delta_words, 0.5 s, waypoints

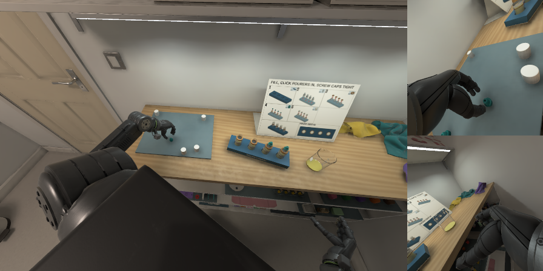R 432 554 57, 2 34 94, 100 0 -2, 81, tips 13 -10 103, 18 89 104, 4 90 105, -11 90 102, -24 88 86. L -181 567 443, 1 100 0, -62 1 -79, 28, tips 12 -19 105, 20 -59 106, 5 -59 106, -8 -34 55, -18 -33 50. Base. Head 36 52. Camera 1473, 0 79 61, 100 0 0

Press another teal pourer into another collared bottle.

R right 0t500500500m500500500l500500500 L right 3 down 22 near 3 tipaway 0 open 1t500500500m500499500r500500500l500500499 B500500500
